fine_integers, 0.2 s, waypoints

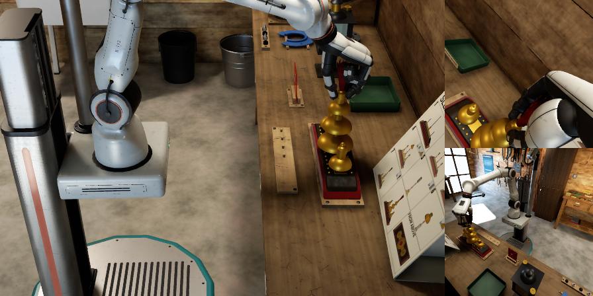R 664 -25 237, -1 1 -100, 95 31 0, 16, tips 21 47 177, 34 84 179, 8 84 177, -14 58 83, -30 58 75. Base. Camera 325 -1452 1040, 1 82 -57, 100 -2 -1
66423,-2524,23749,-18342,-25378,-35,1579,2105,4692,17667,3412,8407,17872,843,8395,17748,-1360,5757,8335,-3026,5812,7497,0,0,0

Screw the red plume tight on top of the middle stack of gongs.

66394,-2499,23765,-21154,-23202,-21,108,2367,6706,17068,3159,7185,17446,814,7541,17376,-1460,5845,8027,-3026,5897,7264,2,5,0
